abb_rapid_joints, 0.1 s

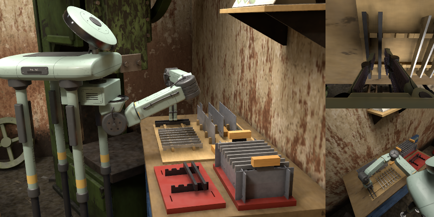R joints -16 111 -87 101 -69 89 99, 396 462 73, 0 0 -100, 32 -95 0, 24. Torso joints 612. Base. Camera 775 -1408 630, -22 94 -26, 98 22 -3
MoveAbsJ [-16.4,111.0,-86.6,101.4,-68.7,88.9,99.4], vmax, fine, tool0;
g_MoveTo 23.8;
Set_torso [612.5];
Set_base [0.0,0.0,0.0];

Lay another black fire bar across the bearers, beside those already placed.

MoveAbsJ [-16.4,109.9,-88.1,102.3,-70.1,87.4,99.8], vmax, fine, tool0;
Set_base [-0.2,-0.2,0.0];
